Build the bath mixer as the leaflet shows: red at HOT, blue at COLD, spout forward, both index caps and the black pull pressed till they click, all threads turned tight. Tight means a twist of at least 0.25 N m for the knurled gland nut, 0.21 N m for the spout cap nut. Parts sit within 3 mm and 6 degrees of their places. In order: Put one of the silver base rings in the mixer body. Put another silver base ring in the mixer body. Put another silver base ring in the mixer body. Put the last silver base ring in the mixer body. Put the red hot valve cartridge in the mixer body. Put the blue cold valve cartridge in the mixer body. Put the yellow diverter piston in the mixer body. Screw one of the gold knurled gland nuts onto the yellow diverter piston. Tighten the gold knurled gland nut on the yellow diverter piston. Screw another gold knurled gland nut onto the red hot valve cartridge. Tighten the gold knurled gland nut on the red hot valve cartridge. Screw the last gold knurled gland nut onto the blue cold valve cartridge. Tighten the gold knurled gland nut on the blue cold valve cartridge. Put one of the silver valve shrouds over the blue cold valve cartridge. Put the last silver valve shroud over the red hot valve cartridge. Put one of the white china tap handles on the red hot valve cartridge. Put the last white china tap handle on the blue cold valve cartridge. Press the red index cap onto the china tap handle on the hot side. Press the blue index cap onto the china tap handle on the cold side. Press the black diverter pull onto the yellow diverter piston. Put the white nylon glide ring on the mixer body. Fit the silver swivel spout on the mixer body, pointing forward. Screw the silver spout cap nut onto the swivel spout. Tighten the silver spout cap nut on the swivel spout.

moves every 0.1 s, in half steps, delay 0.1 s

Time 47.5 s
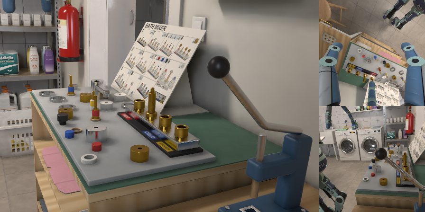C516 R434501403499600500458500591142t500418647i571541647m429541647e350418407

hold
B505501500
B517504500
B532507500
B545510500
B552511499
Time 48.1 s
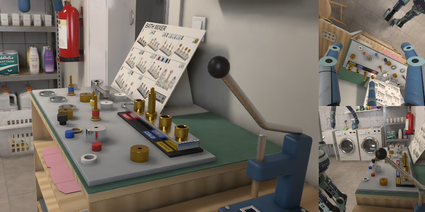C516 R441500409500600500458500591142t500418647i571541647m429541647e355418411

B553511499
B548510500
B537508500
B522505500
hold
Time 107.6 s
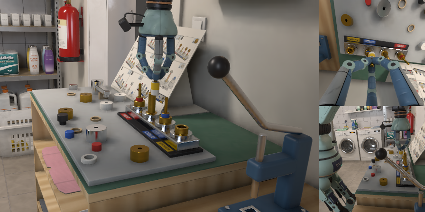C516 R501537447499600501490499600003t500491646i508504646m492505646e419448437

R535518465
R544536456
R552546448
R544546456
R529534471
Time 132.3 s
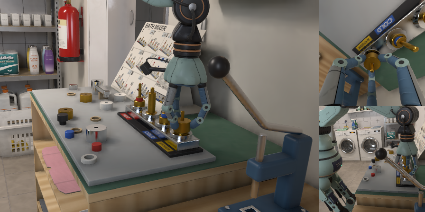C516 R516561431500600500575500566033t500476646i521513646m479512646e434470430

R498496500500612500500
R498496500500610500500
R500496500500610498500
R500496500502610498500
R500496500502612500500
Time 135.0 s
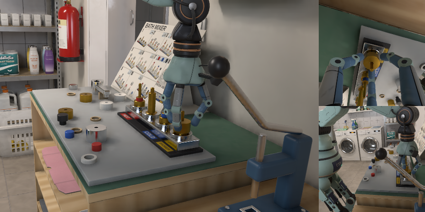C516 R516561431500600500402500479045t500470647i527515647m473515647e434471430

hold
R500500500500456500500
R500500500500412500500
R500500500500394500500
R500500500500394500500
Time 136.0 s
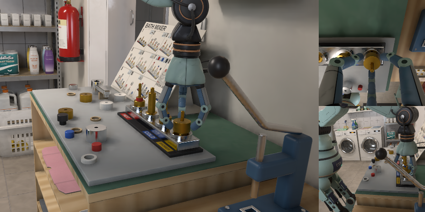C516 R516561431500600500505500400046t500469647i527515647m473515647e434470430

R500500502500394500500
R500500500500396500500
R500500498500396500500
R500500500500394500500
R500500500498396500500t500505500i495497500m505498500
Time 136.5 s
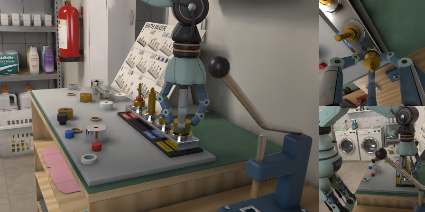C516 R516561431500600500587500450046t500469647i527515647m473515647e434470430

R500500500498396500500
R500500500500402500500t500505500
R500500500500438502500t500505500i499500500m504497500
Rt500506498i492495497m507496497
R500500500500498500500t500518492i476485487m523487488
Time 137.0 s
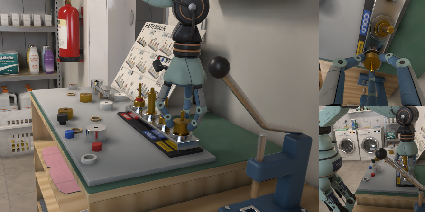C516 R516561431500600500597500524037t500474647i523514647m477513647e434471430

Rt500528485i465478476m535481476
Rt500532481i462476469m539479470
hold
Ri463477470
Rt500530482m538479471
R500496500
R500494500t500525486i468479477m533482478
Rt500521490i472482482m529485483
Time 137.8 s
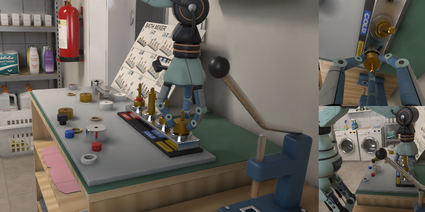C516 R516561431500600500597500524033t500476646i521513646m479512646e434471430

Rt500524487i469480478m532483479
Rt500528485i465478474m535481475
Rt500531482i463477470m538479471
R500496500500524500500
R500496500500570500500m538480471
R500496500500600500500
R500496500500610500500
R500496500500612500500
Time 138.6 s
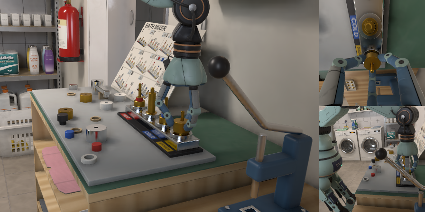C516 R516561431500600500598500480033t500476646i522512646m480513646e434471430

R500496500500612500500
R500496500500610498500
R500496500500610498500i461479470m536478472
R500494500502610500500
R500494500502610500500
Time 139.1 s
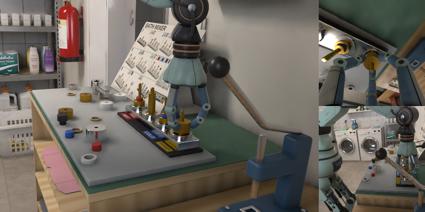C516 R516561431500600500531500405033t500476646i522512646m480513646e434470430

R500496500500586500500
R500494500500542500500
hold
Ri459482470m533476472
hold
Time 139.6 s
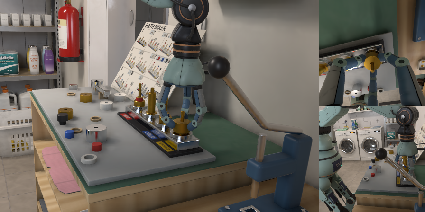C516 R516561431500600500472500404033t500476646i524510646m482514646e434471430

R502494498500512500500
R502494498500532500500
R502496498500536500500i458483470m533475472
R502496498500520498500
Ri457485470m531472472
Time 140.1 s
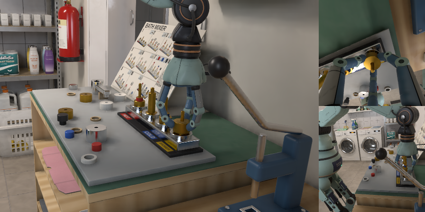C516 R516561431500600500456500410033t500476646i524509646m482515646e434471430

R502494498500502500500
hold
hold
R500496498500514500500t501530482i456486469m531471472
R502496498500524500500
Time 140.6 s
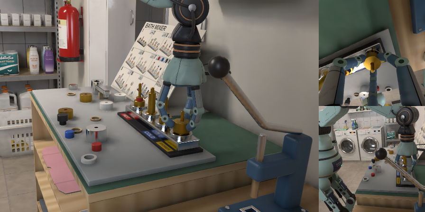C516 R516561431500600500454500411033t500476646i524509646m482515646e434471430

R502494498500518500500
Rt501530483i456488470m530470472
hold
Rt501530482i455488469m530469471
R500496498500506500500
R500496498500516500500t501530482i455489469m529468471
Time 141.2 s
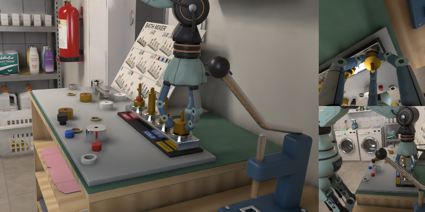C516 R516561431500600500447500415033t500476646i524509646m482515646e434471430

R500494498500524500500
R500494498500518500500
Rt501530483i454490469m528467472
hold
Rt501530482i454491468m528466471
Rt501524488i461490476m526473478
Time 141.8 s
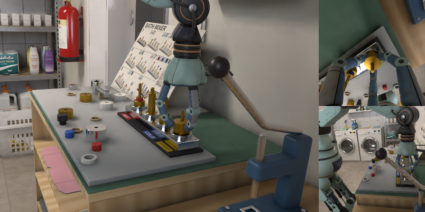C516 R516561431500600500439500421033t500476646i524509646m482515646e434471430

Rt500508497i487496495m509491495
Rt500499500i501500500m499500500
R500496498t500497500i502502500m497501500
Rt500496500i503503500m496501500
hold
hold
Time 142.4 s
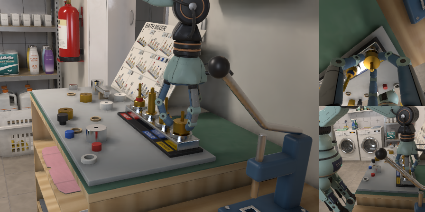C516 R516561431500600500437500422041t500471646i527511646m479517646e434471430

Ri501502500m498500500
Ri499503500m497499500
Rt500499500i499503500m496499500
R500500500m497499500
Ri500502500
Ri500501500
Rm499499500
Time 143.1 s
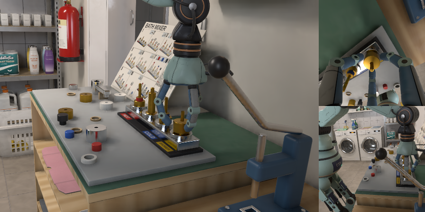C516 R516561431500600500437500422046t500470646i527515647m474516646e434471430

hold
hold
R500502500
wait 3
R500472500
R498446502500496498500t500497500i502502500m498501500
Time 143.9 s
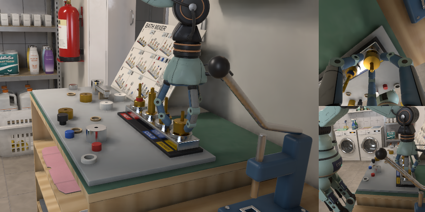C516 R516560431499600500437499422046t500470646i527515647m473515646e434471430

R486440507500484498500
R475450513500472500500
R471464517500464502500
R467472519500460502500
R465478519500456502500
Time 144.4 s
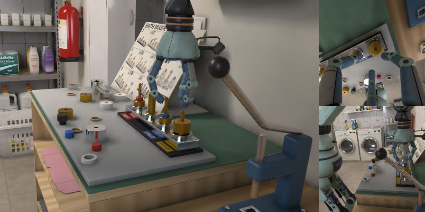C516 R512548434501600500453500412051t500467646i529517647m471516646e428460431

R463480522500454500500
R461492522500452500500
R457504524498448500500
R445514530498432502500
R429520537500416502500
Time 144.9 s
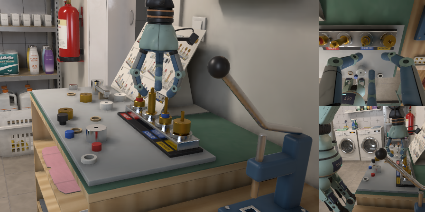C516 R500545440501600499502499400051t500467646i529517647m471516646e421449434

R422522541500408500500
R424522541500406500500
R424524543500404502500
R424524541500404502500
R422522541500404502500
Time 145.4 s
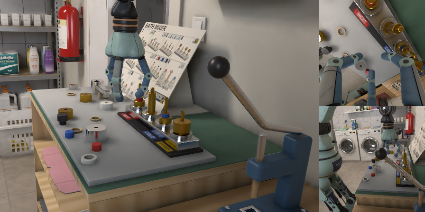C516 R479552452500600500578500437051t500467646i529517647m471516646e411439439

R422522541500406500500
R424524541500408500500
R422524543500404502500
R424524543498404502500
R426522541500406500500
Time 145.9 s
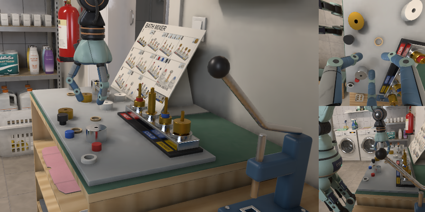C516 R458558463500600500598500522051t500467646i529517647m471516646e402433444

R424522541500406500500
R426522539500412502500
R439518533500428502500
R461512522500450500500
R480506511500474500500
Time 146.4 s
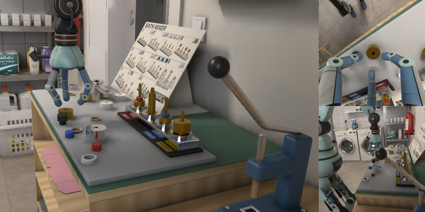C516 R440563473500600500554500584051t500467646i529517647m471516646e395430449

hold
hold
hold
R500516500
R500530498t500504500i496497500m504498500
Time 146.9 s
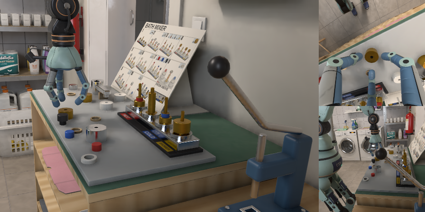C516 R438564474500600500548500588051t500467646i529517647m471516646e395430450

R500536498
R500528500i496497500
R500516500t500504501i496498500m504498501
Ri495498500
Rt500504500i495498500m504498500
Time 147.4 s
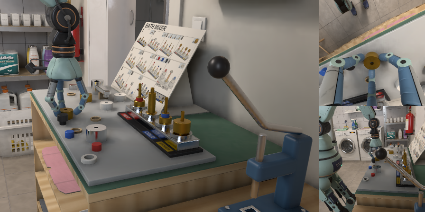C516 R438571474500600500548500588040t500472647i524514647m476514647e399434452

R500500500t500506500i500500499m505497500
Rt500504499i495497498m505497498
Rt500510496i487492494m513493494
Rt500513494i482489492m517490491
Rm516491492
Ri484491493
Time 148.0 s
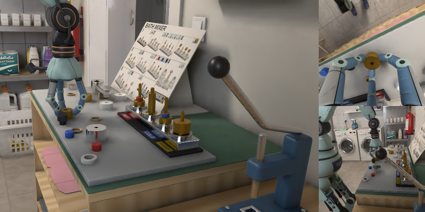C516 R438571474500600500548500588035t500475647i523513646m479513647e399434452

R500500500
R500496500
R502480500500496500500
R506464502500490500500
R518462503500480500500
R530468505500464500500t500513495i483490492m517491492
